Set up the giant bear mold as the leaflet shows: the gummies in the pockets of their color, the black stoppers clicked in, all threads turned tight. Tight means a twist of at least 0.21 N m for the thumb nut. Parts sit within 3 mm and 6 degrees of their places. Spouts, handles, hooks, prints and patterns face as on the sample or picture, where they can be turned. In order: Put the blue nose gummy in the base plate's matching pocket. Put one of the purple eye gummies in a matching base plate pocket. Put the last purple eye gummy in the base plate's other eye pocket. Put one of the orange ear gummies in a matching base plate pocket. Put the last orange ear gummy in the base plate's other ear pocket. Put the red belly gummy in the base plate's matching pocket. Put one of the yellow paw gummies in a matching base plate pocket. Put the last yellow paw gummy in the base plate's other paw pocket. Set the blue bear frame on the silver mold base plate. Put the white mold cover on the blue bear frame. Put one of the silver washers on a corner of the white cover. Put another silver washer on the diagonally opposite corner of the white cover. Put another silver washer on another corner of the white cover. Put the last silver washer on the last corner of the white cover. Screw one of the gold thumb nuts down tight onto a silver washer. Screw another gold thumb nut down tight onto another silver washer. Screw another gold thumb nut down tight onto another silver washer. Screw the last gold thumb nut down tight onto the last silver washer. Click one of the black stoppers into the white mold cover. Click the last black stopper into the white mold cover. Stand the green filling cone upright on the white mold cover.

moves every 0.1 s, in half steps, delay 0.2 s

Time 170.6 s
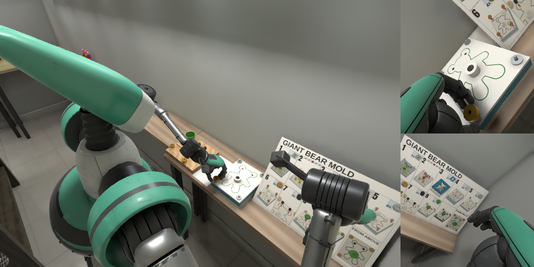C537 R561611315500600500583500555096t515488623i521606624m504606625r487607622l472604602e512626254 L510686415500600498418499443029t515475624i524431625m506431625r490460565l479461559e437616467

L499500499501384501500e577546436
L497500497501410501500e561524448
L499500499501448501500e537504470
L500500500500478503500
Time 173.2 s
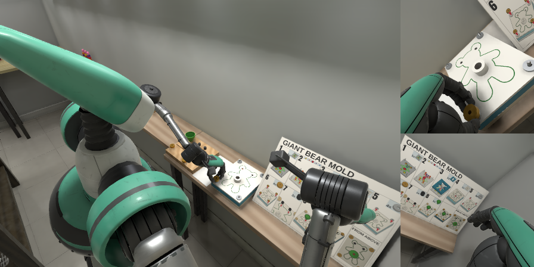C537 R560611315500600500583500555096t515488623i521606624m504606625r487607622l472604602e512626254 L510687415500600500417500445018t518471624i524436626m506439624r490459557l478459552e438613467

L500506497499506501500t498475491i498514495m500509496
L500506497499516501500t499468486i498518493m499512494
L500506497499526501500r500499500e484488509
L500506497499532501500
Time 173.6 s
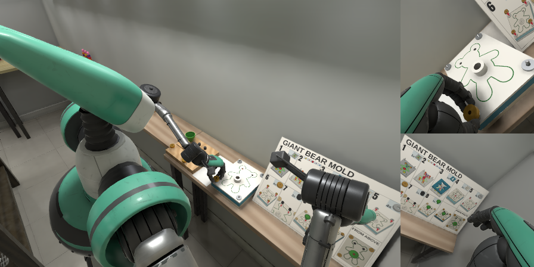C537 R561611315500600500583500555096t515488623i521606624m504606625r487607622l472604602e512626254 L510687415500600500415500447018t517471624i524436625m506439624r490458556l478458551e437613467

L499506499500534500500t499468487m501512495
L500506500500534500500
L501506499500530500500
L500506497499518501500t497469486
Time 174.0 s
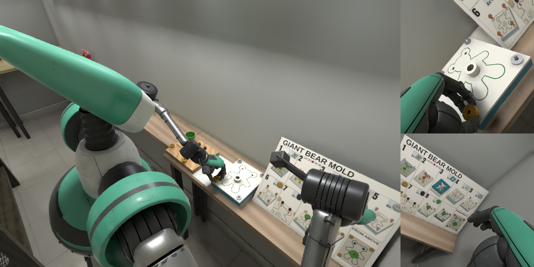C537 R560611315500600500583500555096t515488623i521606624m504606625r487607622l472604602e512626254 L510687415500600500406500466016t518469624i525437625m505439624r490457556l478458551e433610469

L500506497499508501500
hold
hold
L500506497500512500500
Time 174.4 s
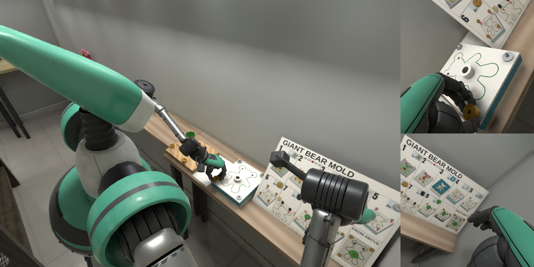C537 R561611315500600500583500555096t515488623i521606624m504606625r487607622l472604602e512626254 L510687415500600500403500476016t518469624i525437625m506439624r490457556l478458551e432609470

L500506497500522500500t496469487e493490504
L500506497499526501500
L500506497499526501500
L500506497499526501500
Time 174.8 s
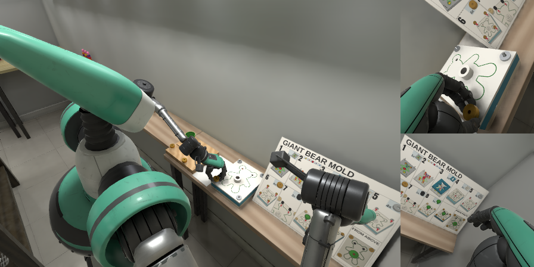C537 R560611315500600500583500555096t515488623i521606624m504606625r487607622l472604602e512626254 L510687415500600500401500484016t518469624i525437625m506439624r490457556l478458551e430608470

L500506497500526500500t495469487
L500504497500518500500
hold
Lt494469487
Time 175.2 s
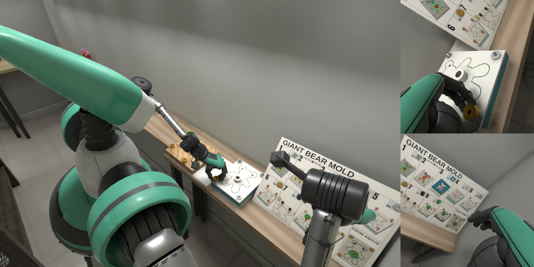C537 R561611315500600500583500555096t515488623i521606624m504606625r487607622l472604602e512626254 L510687415500600500400500500016t518469624i525437625m506439624r490457556l478458551e428606471

hold
hold
L499506496499512501500
L500506497499520501500t493469486m500511495
L499504499499524501500e499484501
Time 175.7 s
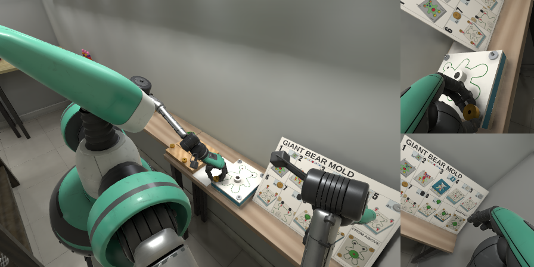C537 R561611315500600500583500555096t515488623i521606624m504606625r487607622l472604602e512626254 L510687415500600500400500503016t517470624i525437625m506439624r490457556l478458551e428606471

L499504499500524500500
L500504497500518500500
hold
hold
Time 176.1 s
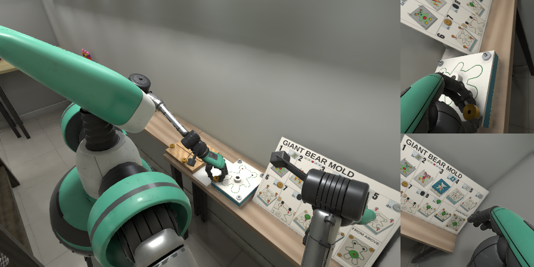C537 R561611315500600500583500555096t515488623i521606624m504606625r487607622l472604602e512626254 L510687415500600500401500517016t516470624i525437625m505439624r490457556l478458551e428603471

L499504496499508501500
L499504496500514500500
L500504497500518500500
L500504497500516500500
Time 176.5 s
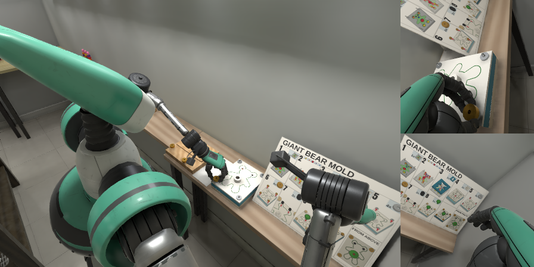C537 R561611315500600500583500555096t515488623i521606624m504606625r487607622l472604602e512626254 L510687415500600500402500521016t516470624i525437625m505439624r490457556l478458551e428602472

L500504497499512501500
hold
Lt493469487i496518494
hold
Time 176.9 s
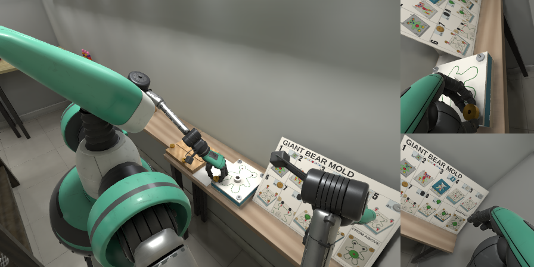C537 R561611315500600500583500555096t515488623i521606624m504606625r487607622l472604602e512626254 L510687415500600499404500528017t516470624i525436625m505440624r490457556l478458551e428601471

hold
Lt496483495i498509497m501505498
Lt500499500i501500500m500501500
Lt500501500i500499500m500499500
Lt499501499i500498500m500498500
Lt499501499m500497500
Lt499501499i500497499m500496500
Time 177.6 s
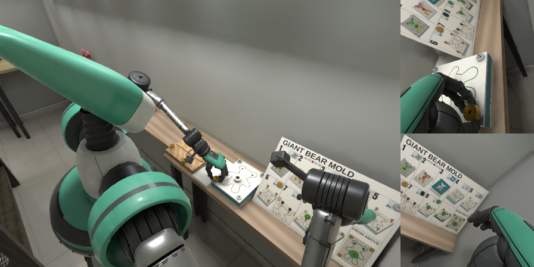C537 R561611315500600500583500555096t515488623i521606624m504606625r487607622l472604602e512626254 L510687415500600499404500528021t517473624i525435626m505439624r490457556l478458551e428601471

Lt499505500i500495500m501492501r500502503l501502502
Li499496500m501491501r500503504l500501502
Lt499503500m502493501r500502506l501502505
Lt499500501m501498501l500500504
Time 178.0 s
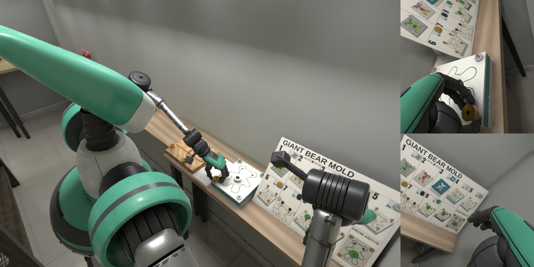C537 R561611315500600500583500555096t515488623i521606624m504606625r487607622l472604602e512626254 L510688415500600499404500529032t516477624i524430625m506430625r490459559l478459553e428601471

L499488501l500501503
L499466501r500500502l500500502
L500460500m500501500r500500502e493472501
L499476499r500500502l501500502e497480500
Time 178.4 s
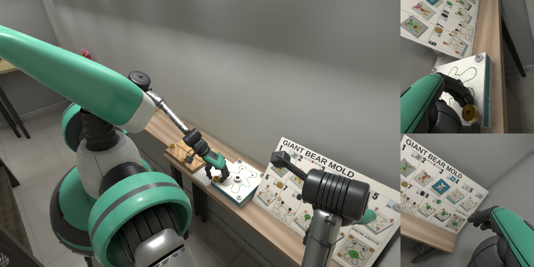C537 R561611315500600500583500555096t515488623i521606624m504606625r487607622l472604602e512626254 L510685415500600499404500529032t515477625i524430625m507429625r490460563l478460557e427599472

Lr500500502
Lr500500502
Ll500500501
hold
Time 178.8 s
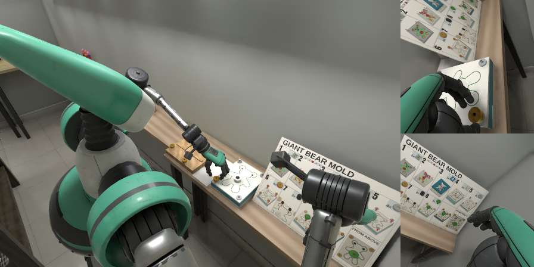C537 R561611315500600500583500555096t515488623i521606624m504606625r487607622l472604602e511626254 L509682415500600499404500529032t515477625i524430625m506429625r490460565l479460559e427597472

hold
L488490513t500501500i500499500m500499500
L473482532500502500500
L453486558e414500515
L435494577500502500500e385522512
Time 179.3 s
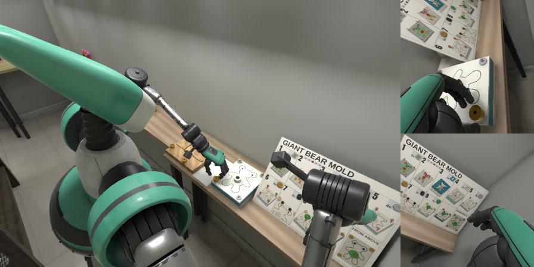C537 R561611315500600500583500555096t515488623i521606624m504606625r487607622l472604602e512626254 L506680419500600499404500530033t515477625i524429625m507429625r490460566l478460559e423595472

L426500585500502500500e369532504
L425500588501504501500e376524493
L425500588501504501500
L427502586501504501500
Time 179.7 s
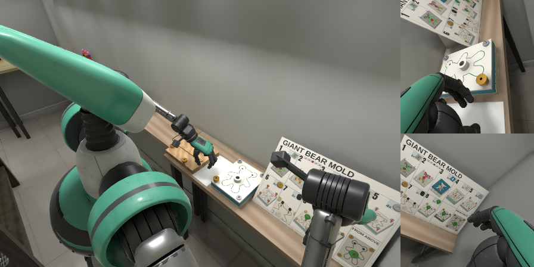C537 R561611315500600500583500555096t515488623i521606624m504606625r487607622l472604602e512626254 L494679434500600499405501531034t515477625i524429625m507429625r490460566l478460559e398600473

L428500585
L428500588501504501500
L427498589
L425500588500504500500
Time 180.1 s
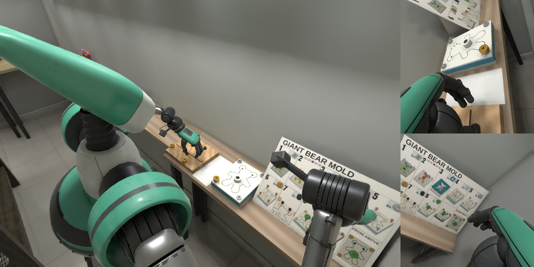C537 R561611315500600500583500555096t515488623i521606624m504606625r487607622l472604602e512626254 L479679452500600500405500532034t515477625i524429625m507429625r490460566l478460559e378603467

L427500586500504500500
L428502585501504501500
L430510584501504501500e470512476
L435522577501504501500e480510483
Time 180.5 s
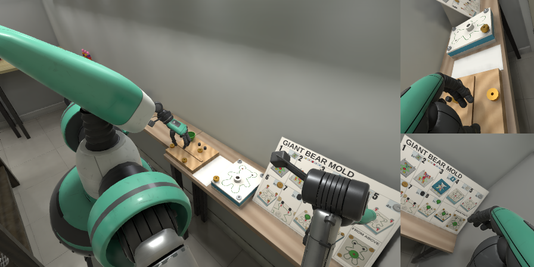C537 R561611315500600500583500555096t515488623i521606624m504606625r487607622l472604602e512626254 L465679469501600500406501534034t515477625i524429625m507429625r490460566l478460559e366605460

L453538555500504500500e497506497
L473546532
L491534514
L498514504
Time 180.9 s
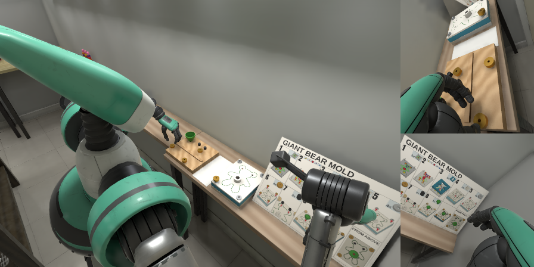C537 R561611315500600500583500555096t515488623i521606624m504606625r487607622l472604602e512626254 L454686481501600500407501537034t515477625i524429625m507429625r490460566l478460559e364607458

L501502499501500501500
hold
hold
hold
